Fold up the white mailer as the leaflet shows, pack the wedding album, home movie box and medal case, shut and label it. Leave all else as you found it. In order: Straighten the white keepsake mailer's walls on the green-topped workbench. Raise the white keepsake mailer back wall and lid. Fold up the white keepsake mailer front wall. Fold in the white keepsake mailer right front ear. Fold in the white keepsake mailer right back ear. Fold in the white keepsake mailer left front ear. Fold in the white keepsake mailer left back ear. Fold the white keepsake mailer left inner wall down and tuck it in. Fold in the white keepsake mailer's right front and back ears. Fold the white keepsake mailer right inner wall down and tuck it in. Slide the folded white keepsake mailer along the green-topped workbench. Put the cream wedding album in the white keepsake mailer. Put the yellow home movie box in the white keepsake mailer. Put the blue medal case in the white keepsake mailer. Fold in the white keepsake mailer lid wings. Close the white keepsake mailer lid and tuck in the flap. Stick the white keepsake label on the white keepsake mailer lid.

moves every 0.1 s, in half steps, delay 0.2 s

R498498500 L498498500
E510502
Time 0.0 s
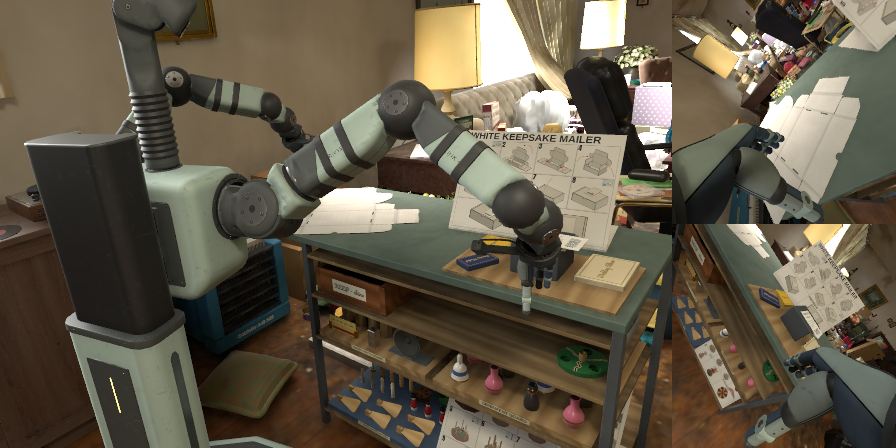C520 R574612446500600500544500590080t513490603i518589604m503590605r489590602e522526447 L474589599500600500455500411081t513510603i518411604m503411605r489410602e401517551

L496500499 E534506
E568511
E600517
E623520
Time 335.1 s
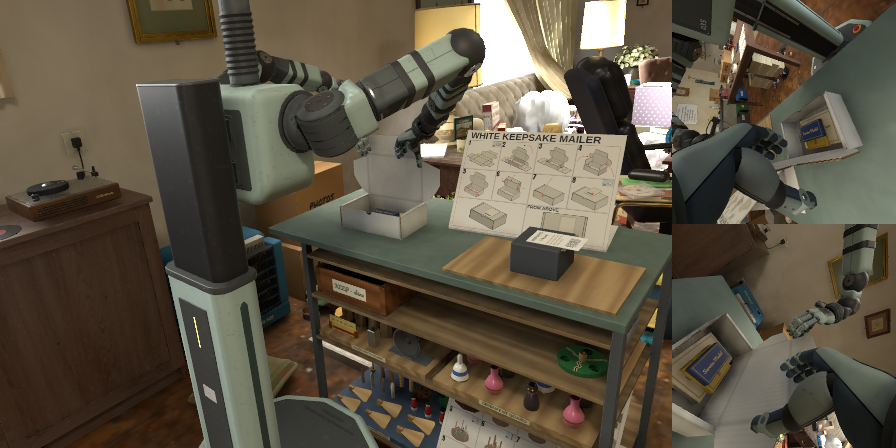C520 R544584605510593536440476576064t513501605i518578605m503578605r490579602e558510508 L513582648542590511502486599064t512499605i517422605m503423605r489422602e441513624

R523490501502466487500
R520492501502466487500
R517494501501464486500
R517498501498466486500 L497498497
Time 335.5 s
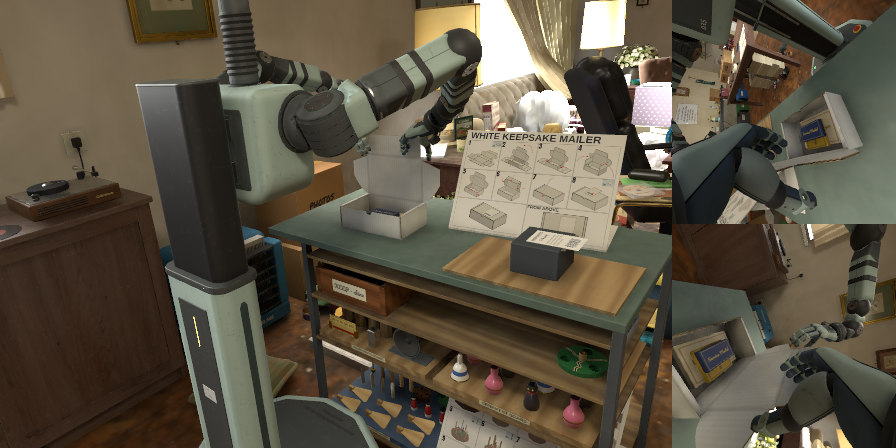C520 R550581606507591542418481555064t513501605i518578605m503578605r490579602e557510511 L513582648542590511502487599064t512499605i517422605m503423605r489422602e441513624

R515498505499466487500
R515500505501466486500
R514500504499466484500
R513502502498466483500
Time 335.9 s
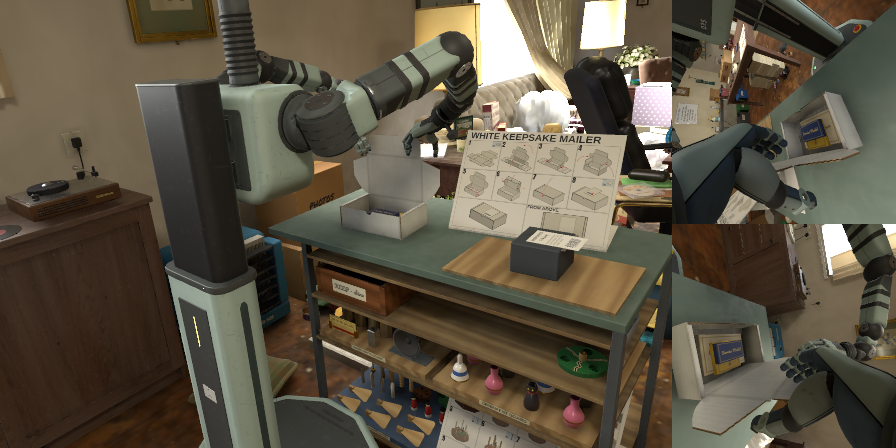C520 R554580607505590543406490531064t513501605i518578605m503578605r490579602e554511517 L513582648542590511502487599064t512499605i517422605m503423605r489422602e441513624

R513502505498466483500
R513504505499466484500
R511504503499466484500
R510506505498466483500
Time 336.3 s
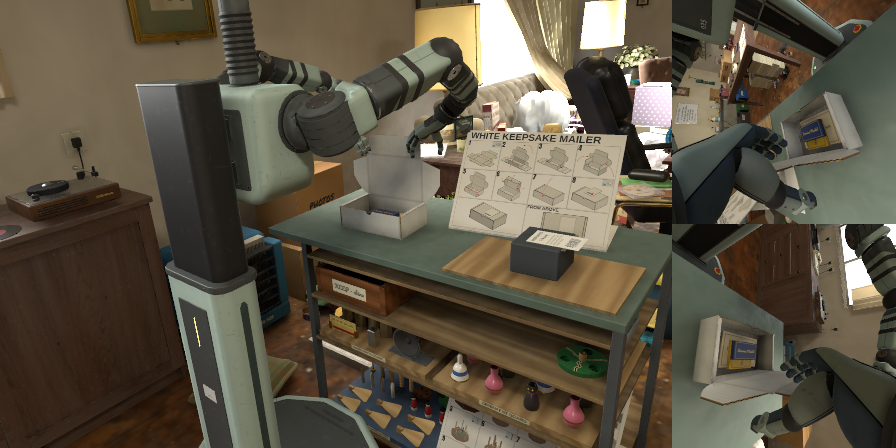C520 R556581608505590543400500510064t513501605i518578605m503578605r490579602e551514525 L513582648542590511502487599064t512499605i517422605m503423605r489422602e441513624

R510504505498468483500
R504502502499480490500
hold
hold
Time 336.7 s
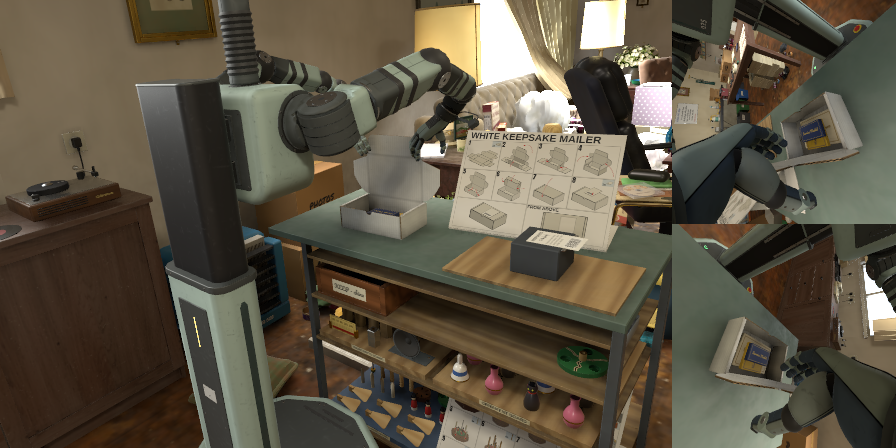C520 R559582610504590544402513483064t513501605i518578605m503578605r490579602e547519534 L513582648542590511502487599064t512499605i517422605m503423605r489422602e441513624

hold
hold
hold
L497500497
hold
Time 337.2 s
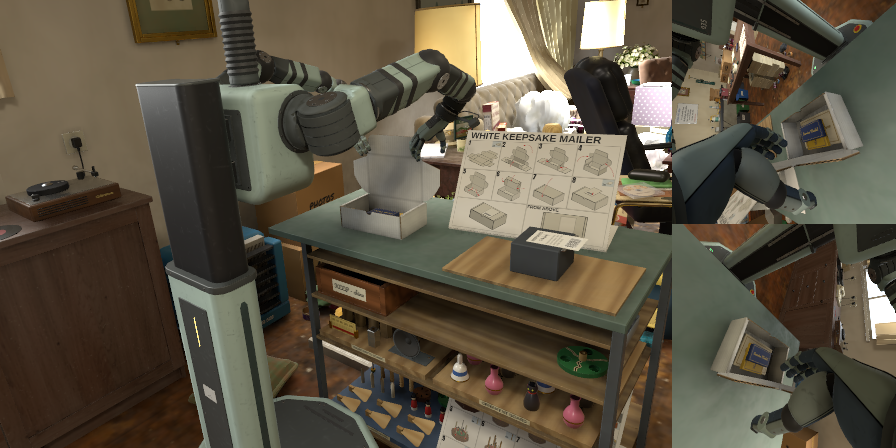C520 R559582610504590544403513482064t513501605i518578605m503578605r490579602e546519534 L513582648542590511502487599064t512499605i517422605m503423605r489422602e441513624

hold
hold
R493530504 L497530497
R487560509500502500500 L497562497500498500500
R487578509500504503500 L499576499499494499500
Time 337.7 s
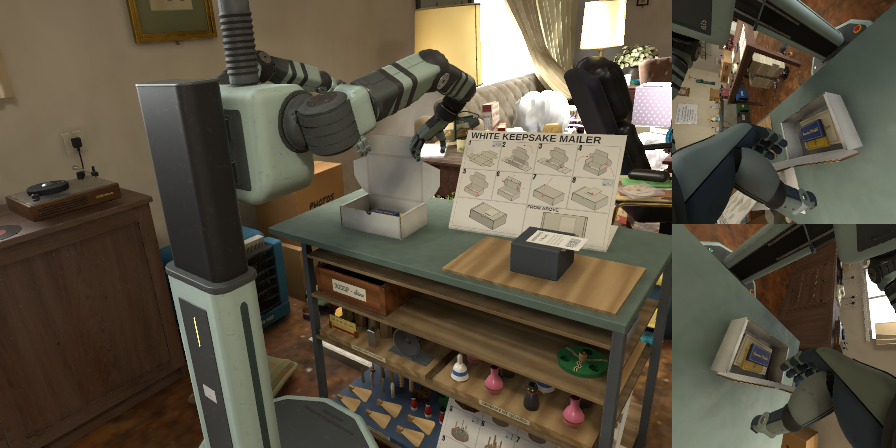C520 R559582610504590544403513482064t513501605i518578605m503578605r490579602e546519534 L512582648542590511502487599064t512499605i517422605m503423605r489422602e441513624

R493570504501508504500 L500570497496490498500
R492542497502518509500 L499540493492482497500
R490508495504528513500 L499506487487472495500
R486492494503534516500 L498492486485466495500
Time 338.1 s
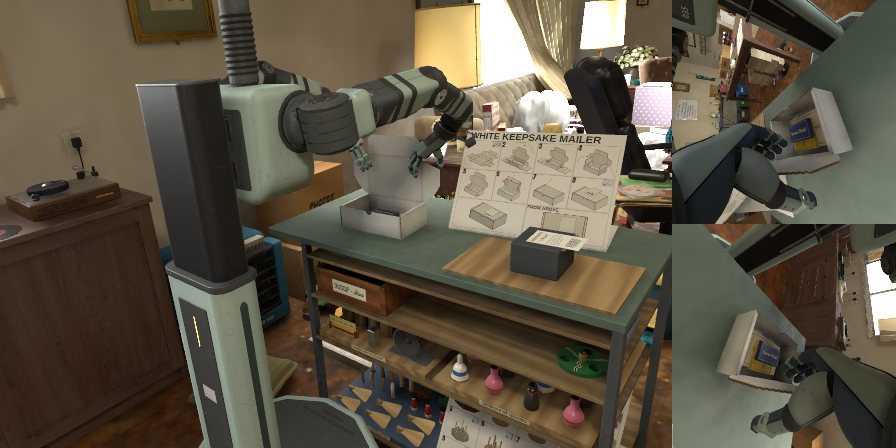C520 R557597612504590543402511485064t513501605i518578605m503578605r490579602e546529537 L513597648542590511498488599064t512499605i517422605m503423605r489422602e442521626

R486492494502536517500 L498490486485466495500
R489494497502534517500 L499494487483466496500e468504510
R490494495502534517500 L499494490483466496500
R489492494502534517500r499499501e524498467 L498494489485466495500t501500500
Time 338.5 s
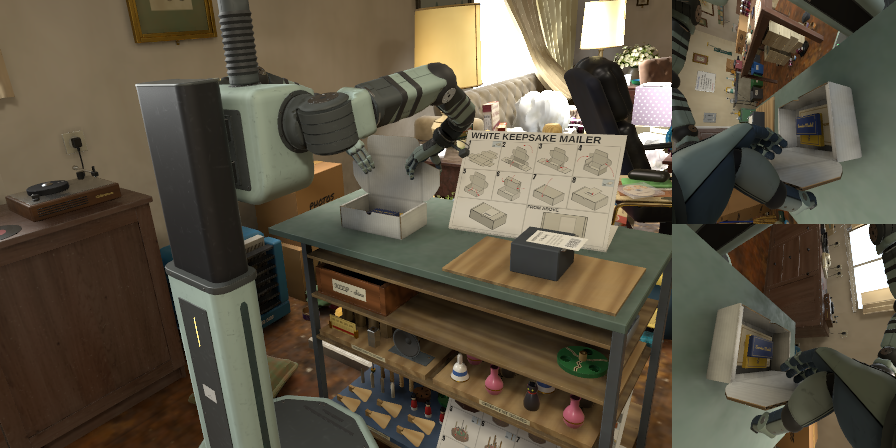C520 R555598612504590544400501508064t513501605i518578605m503578605r490579602e550526532 L513597646542590512475499597064t512499605i517422605m503423605r489422602e434523629

R488492492502534517500t500501500e523500463 L495492486485466495500t501499500
R488492492502536517500 L494492484485466495500
R486492494502536517500r498498500 L497492484485466495500r500501500
R485492495502536517500t503501500 L498492483485464495500t502499500
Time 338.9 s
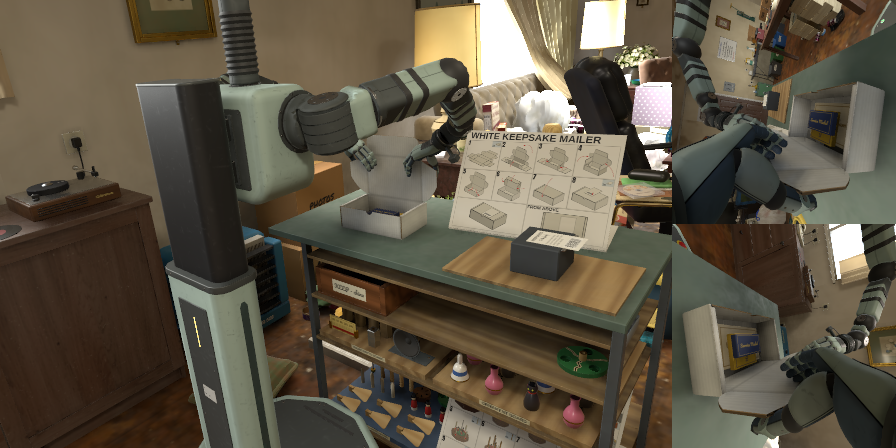C520 R554597611504590544405490530065t512500605i518578605m503578605r491579602e555524524 L513596644542590511455510589065t512500604i517422605m503423605r490421602e426523631

R485494495502536517500r497498500 L498492483483464494500r499501500
R482494498503536516500 L501492480483466494500t503499500
R476494500503536516500r497499500 L505494476485466495500t503499501r498500500
R471492507502534517500t503500500 L511494471485464495500
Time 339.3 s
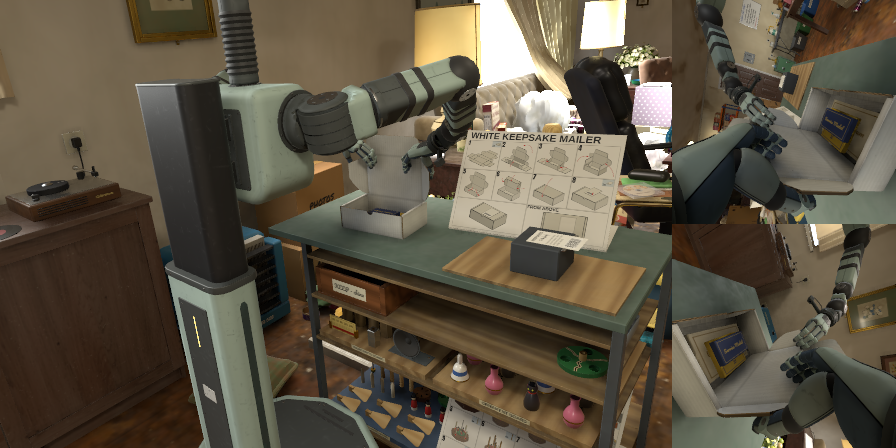C520 R551596610504590543420477555064t511501604i518578605m503578605r491578602e558523517 L512595641542590511432523570064t511499604i517422605m503423605r491422602e417524632

R465494512502532517500 L519496467485466495500
R456496523502522511500r498503500 L530496462490478498500t503498500r498499499
R458496528t504502501r499504500 L533494462t504497500e527506500
R484478506500490494500t504503501 L509476483506512500500t502496501i500503500m500501500r500502500
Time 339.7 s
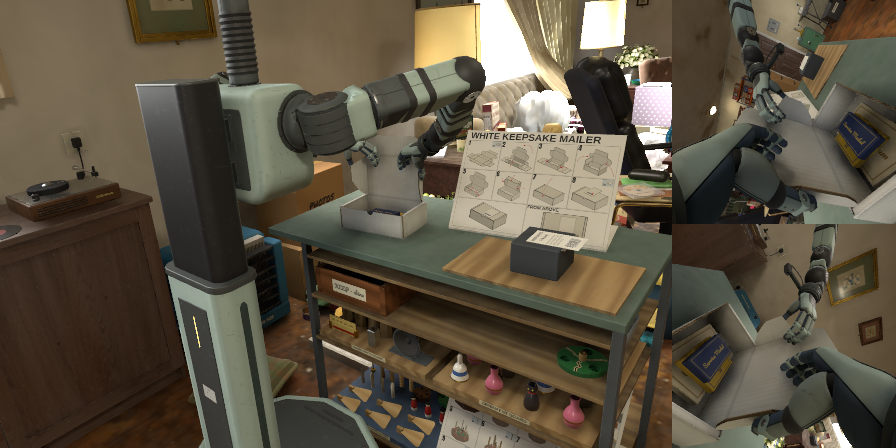C520 R545595612504590544439468573065t511500604i518578605m503578605r489575602e560524513 L515594636542590511418533547066t511501604i517422605m503423605r489423602e412526633

R517456480499474487500r500504500 L478458512513528502500t501497500i501500500m500499500r501499500
R527450470498466483500t502504500r501501500 L469448523515534502500t500497500i500499500m500499500
R525458474498464483500 L475458517515534505500
R522464483498464483500t500503500r501499500 L482464516517534506500t499498500
